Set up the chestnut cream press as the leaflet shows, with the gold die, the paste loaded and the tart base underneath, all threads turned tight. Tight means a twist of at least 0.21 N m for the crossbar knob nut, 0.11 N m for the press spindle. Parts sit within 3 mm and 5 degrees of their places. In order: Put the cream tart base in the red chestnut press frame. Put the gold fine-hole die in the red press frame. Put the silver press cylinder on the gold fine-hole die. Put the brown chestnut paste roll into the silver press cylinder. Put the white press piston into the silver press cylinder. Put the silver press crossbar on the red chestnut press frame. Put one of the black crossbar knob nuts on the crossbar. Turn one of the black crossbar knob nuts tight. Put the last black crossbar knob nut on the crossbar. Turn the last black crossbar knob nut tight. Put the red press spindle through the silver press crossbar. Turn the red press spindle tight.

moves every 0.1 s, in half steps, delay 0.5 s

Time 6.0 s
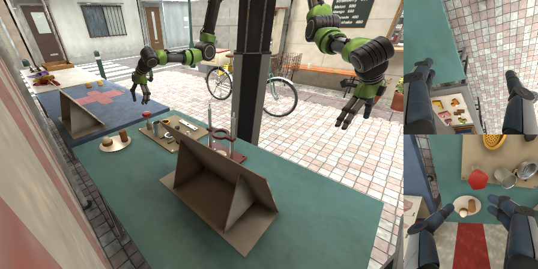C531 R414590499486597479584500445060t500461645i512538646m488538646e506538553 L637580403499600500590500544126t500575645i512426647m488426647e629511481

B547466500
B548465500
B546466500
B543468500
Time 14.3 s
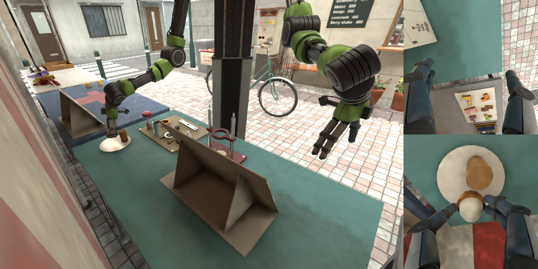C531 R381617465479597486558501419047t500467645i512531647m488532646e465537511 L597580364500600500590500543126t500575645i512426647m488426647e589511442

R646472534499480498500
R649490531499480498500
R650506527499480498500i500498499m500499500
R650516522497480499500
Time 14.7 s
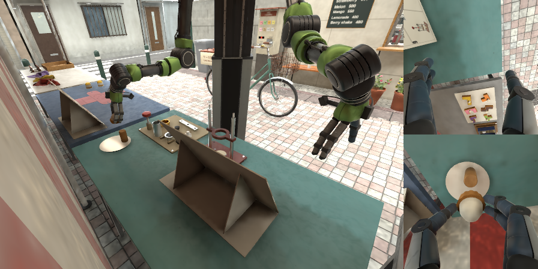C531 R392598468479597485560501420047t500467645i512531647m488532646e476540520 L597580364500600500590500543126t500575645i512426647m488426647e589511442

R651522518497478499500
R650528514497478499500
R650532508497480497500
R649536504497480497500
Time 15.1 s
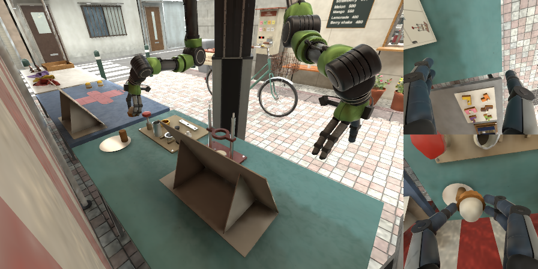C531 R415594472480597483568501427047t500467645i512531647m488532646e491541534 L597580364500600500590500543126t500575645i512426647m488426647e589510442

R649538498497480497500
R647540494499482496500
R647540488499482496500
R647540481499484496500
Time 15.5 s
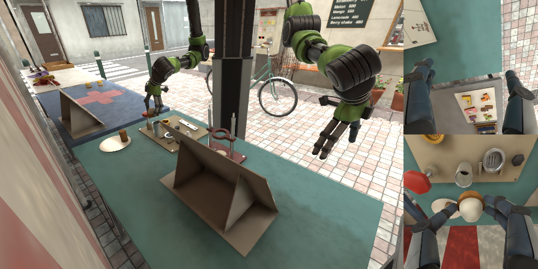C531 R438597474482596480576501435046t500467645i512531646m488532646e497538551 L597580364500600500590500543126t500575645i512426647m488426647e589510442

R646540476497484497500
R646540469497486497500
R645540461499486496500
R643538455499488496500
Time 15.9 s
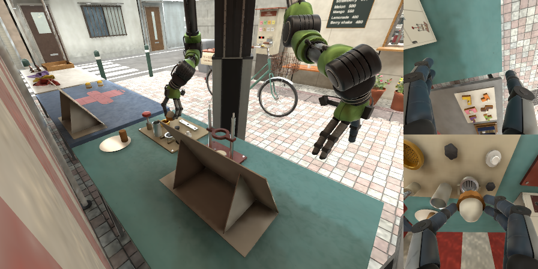C531 R461603473485596478582499443046t500467645i512531646m488532646e490536561 L597580364500600500590500543126t500575645i512426647m488426647e589510442

R643538447
R640536440499494498500
R635534431
R629530424502500499500
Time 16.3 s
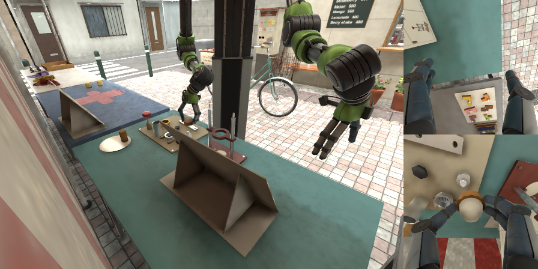C531 R484609469487596475586498449046t500467645i512531646m488532646e479537556 L597580364500600500590500543126t500575645i512426647m488426647e589510442

R617528420502506499500
R605524422504512499500
R581522432504520501500
R559520447504524501500
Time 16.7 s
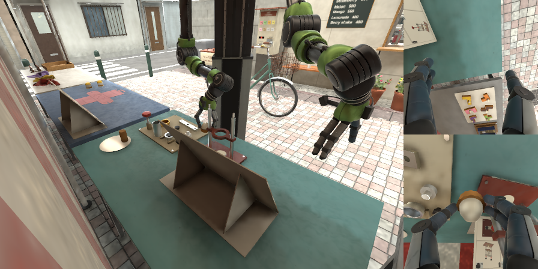C531 R506615460489596474588497453046t500467645i512531646m488532646e481541540 L597580364500600500590500543126t500575645i512426647m488426647e589510442

R534520468504522501500
R516518484
R505514496
hold
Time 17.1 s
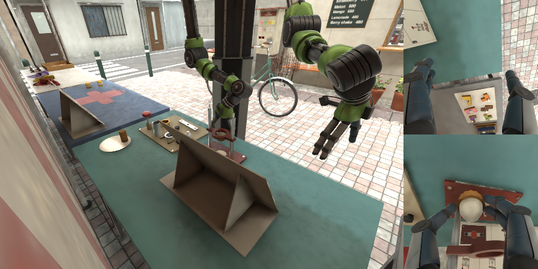C531 R524620448488596476587498450046t500467645i512531646m488532646e494541521 L597580364500600500590500543126t500575645i512426647m488426647e589510442

hold
hold
Ri500499500
hold
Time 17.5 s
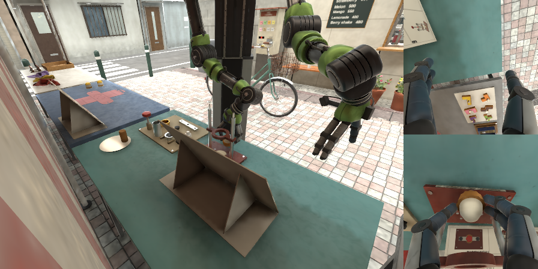C531 R530623442485597479581500441046t500467645i512531646m488532646e503537508 L597580364500600500590500543126t500575645i512426647m488426647e589511442

hold
hold
R497498503
hold
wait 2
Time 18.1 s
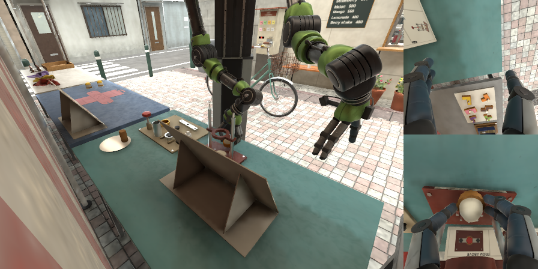C531 R530624442485597479581500441046t500467645i512531646m488532646e504537507 L597580364500600500590500543126t500575645i512426647m488426647e589511442

R492510496
R487522492
R484530490
R490528495
R493520498
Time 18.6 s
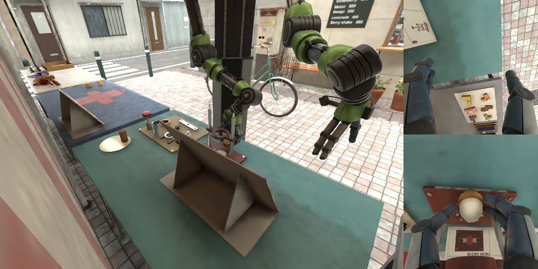C531 R530624442485597479581500441046t500468645i512531646m488532646e504537507 L597580364500600500590500543126t500575645i512426647m488426647e589511442

hold
hold
hold
hold
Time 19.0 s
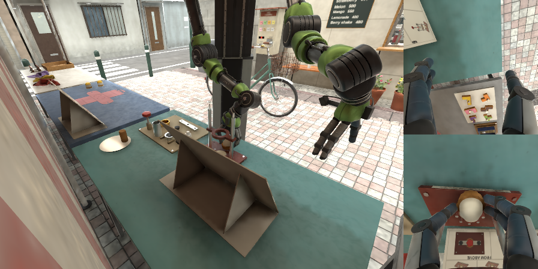C531 R528627441485597480581500441046t500468645i512531646m488532646e505536506 L597580364500600500590500543126t500575645i512426647m488426647e589511442

hold
Rt500501500i500499500
Rt500499500i500501500m500501500
Rt500498500i500502500m500503500
Rt500496500i500504500m500504500
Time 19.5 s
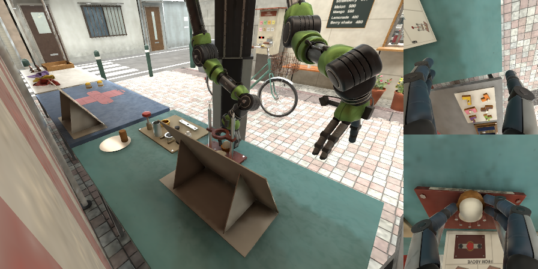C531 R528629440485597479581500441046t500468645i512531646m488532646e505536504 L597580364500600500590500543126t500575645i512426647m488426647e589511442

Rt500495500i500505500m500505500
Rt500495500i500506500m500504500
Rm500503500
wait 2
R501500504
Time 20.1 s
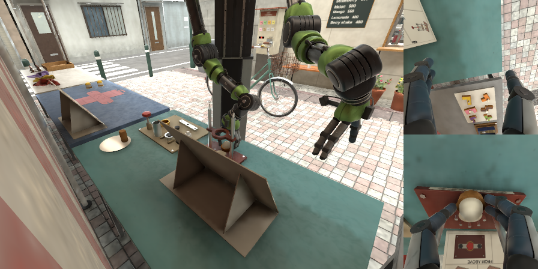C531 R528629440485597479581500441051t500465645i512533646m488534646e505536504 L597580364500600500590500543126t500575645i512426647m488426647e589511442

R508500512495500504500
R518500522490500508500
R528498533485500511500
R536498539481500513500
R535498537481500513500
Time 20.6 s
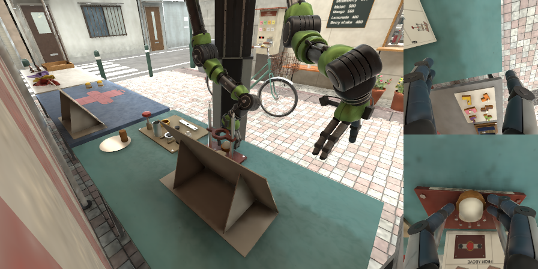C531 R528629440485597479581500441059t500461645i512538646m488538646e505536504 L597580364500600500590500543126t500575645i512426647m488426647e589511442

R530500532483500512500
R518500524488500508500
hold
hold
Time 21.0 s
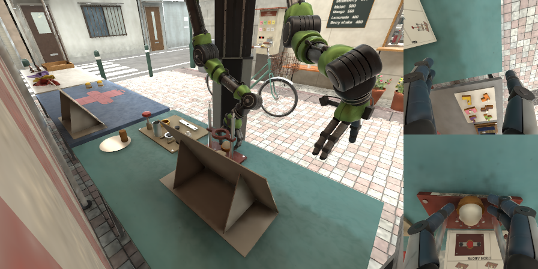C531 R531630443481595474581500441060t500461645i512538646m488538646e506536506 L597580364500600500590500543126t500575645i512426647m488426647e589511442

hold
hold
Rt500504500i500496500m500496500
Rt500512500i500488500m500488500
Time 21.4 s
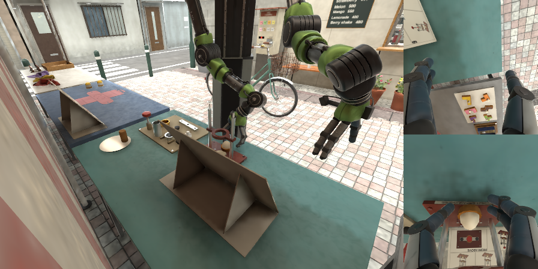C531 R535629448475591466581500441060t500461645i512538646m488538646e509536508 L597580364500600500590500543126t500575645i512426647m488426647e589510442

hold
Rt500511500i500488500m500489500
Rt500506499i500495499m500495499
Rt500502500i500498500m500498500
Rt500505499i500497500m500496500
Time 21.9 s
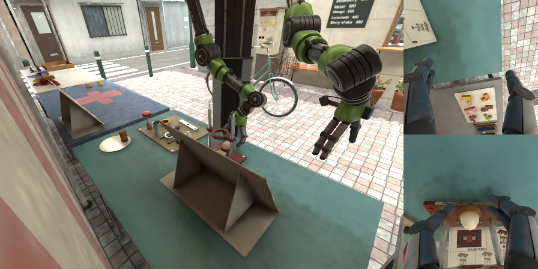C531 R535629448475591466581500441056t500463645i512536646m488536646e509536509 L597580364500600500590500543126t500575645i512426647m488426647e589510442

Rt500513496i500490498m500490498
Rt500502500i500499500m500499500
Rt500507498i500494498m500494498
R498498501t500493503i500504502m500504502
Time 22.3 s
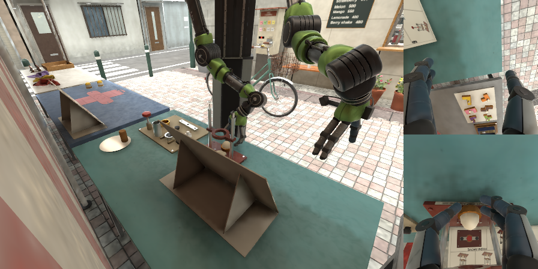C531 R535630448475591466581500441032t500475645i512524646m488525646e509536509 L597580364500600500590500543126t500575645i512426647m488426647e589510442

R492498494
R485500486
R478500478i500502500m500502500
R474500473t500499500
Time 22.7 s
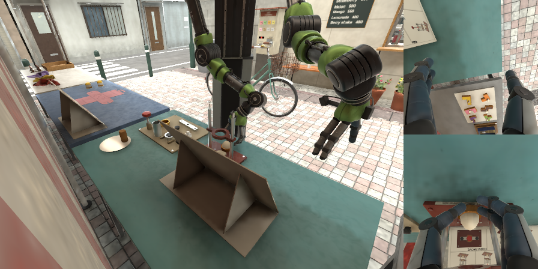C531 R535629448475591466581500441021t500482643i512520645m488519645e509536509 L597580364500600500590500543126t500575645i512426647m488426647e589510442

R469498468
R468498466
R469498468
R469498470
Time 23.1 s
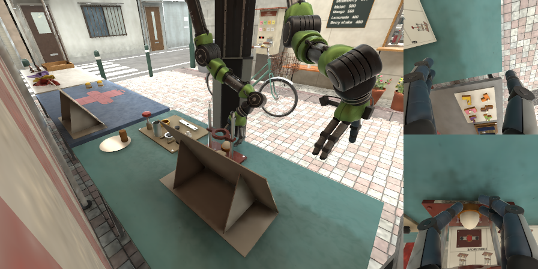C531 R534630447475591466581500441029t500477646i512522647m488522647e509536509 L597580364500600500590500543126t500575645i512426647m488426647e589510442

R472500473
R478498478
hold
hold
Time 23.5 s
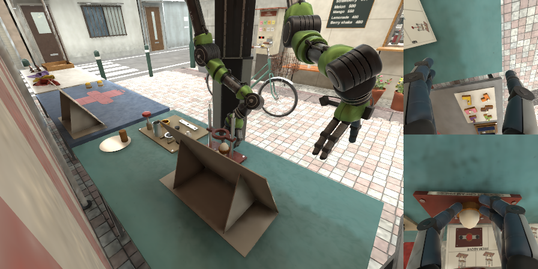C531 R530630441475591466581500441030t500476646i512523646m488523646e508536507 L597580364500600500590500543126t500575645i512426647m488426647e589510442

R496500499
hold
hold
hold
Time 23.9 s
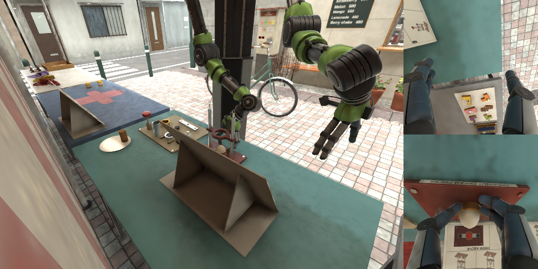C531 R526630437475591466581500441030t500476646i512523646m488523646e507536505 L597580364500600500590500543126t500575645i512426647m488426647e589510442

R509496516t500491500i500510501m500509500
R520494529t500483500i500521500m500517500
R528490541502500499500t500480500i500528499m500520500
R524488547501502496500t500486500i500519499
R499482555503504491500i500506500
R466478564504508486500i500498501
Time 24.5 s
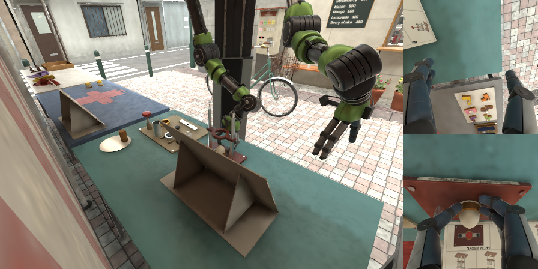C531 R525630436475591466581500441030t500476646i512523646m488523646e507536504 L597580364500600500590500543126t500575645i512426647m488426647e589511442

R427474574506510481500
R400472581508512480500i500497500
R382472585509514482500
R376472585510516484500
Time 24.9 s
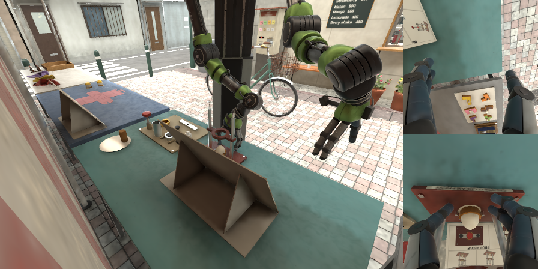C531 R529628441475591466580500441069t500457646i512547646m488541647e507537507 L597580364500600500590500543126t500575645i512426647m488426647e589511442

R374474583512518486500
R373478581515520487500
R373480581515524489500
R371482582516526491500
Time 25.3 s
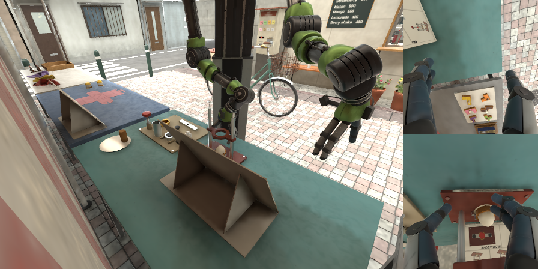C531 R521625452482594470577495437072t500455646i512545647m488544646e494541521 L597580364500600500590500543126t500575645i512426647m488426647e589510442

R374482583518528490500
R374484583518528490500
R374486585520530491500
R374486585520532491500
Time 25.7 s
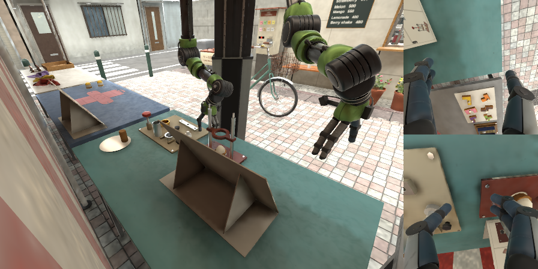C531 R501621465488597478571492430072t500455646i512544647m488544646e482541538 L597580364500600500590500543126t500575645i512426647m488426647e589510442

R375486587520536491500
R376488591520538491500
R379490592518542492500
R385492592515544493500
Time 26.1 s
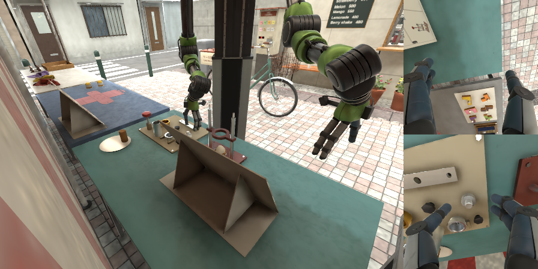C531 R482618478492599488559495420072t500455646i512544647m488544646e483539552 L597580364500600500590500543126t500575645i512426647m488426647e589510442

R398494588508544498500
R415500580500544500500
R441508559495534504500
R466514536491524505500
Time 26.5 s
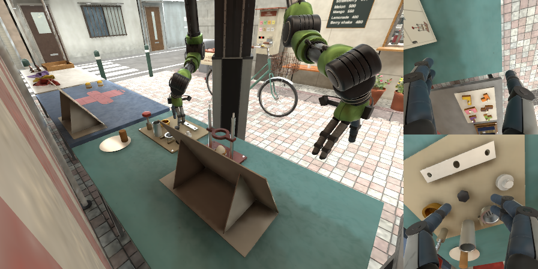C531 R462616491498600500544501410072t500455646i512544647m488544646e494537556 L597580364500600500590500543126t500575645i512426647m488426647e589510442

R482512516494514506500
R494508506
hold
hold
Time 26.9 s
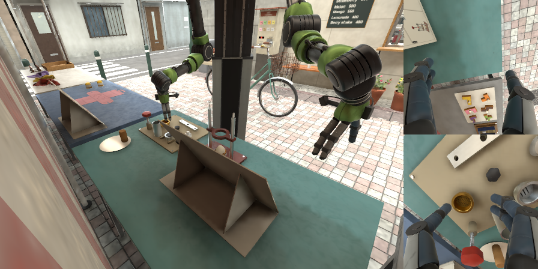C531 R446615505502600504522504402072t500455646i512544647m488544646e503538548 L597580364500600500590500543126t500575645i512426647m488426647e589510442

hold
R499500503
hold
R499508503
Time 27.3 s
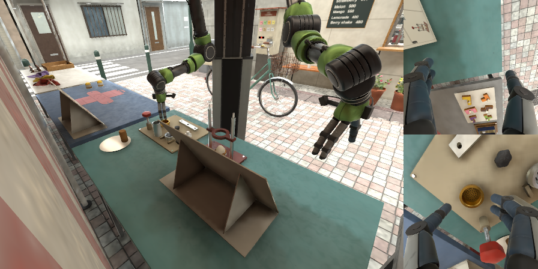C531 R442617509501600500511500401072t500455646i512544647m488544646e506538546 L597580364500600500590500543126t500575645i512426647m488426647e589510442

R501520502498498501500
R501534502
R500542500
R500546500
R500542500
